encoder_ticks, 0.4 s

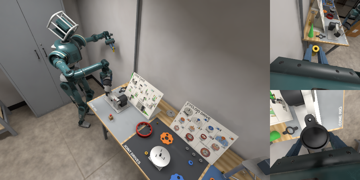R joints 91 45 -82 86 -89 99 82, 518 -255 239, -1 1 -100, -65 -76 0, 91. L joints 39 73 -16 121 -84 63 -6, 462 248 351, 57 -58 -58, -72 -70 0, 19. Torso joints 481. Base. Camera 893 -1258 1088, -7 74 -67, 99 13 5
3083,2562,1113,3027,1033,3172,2979,91,2490,2880,1865,3430,1096,2760,1977,19,481,0,0,2048

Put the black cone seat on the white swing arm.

3063,2566,1108,3031,1021,3151,2979,81,2491,2880,1865,3429,1096,2760,1977,9,481,0,0,2048
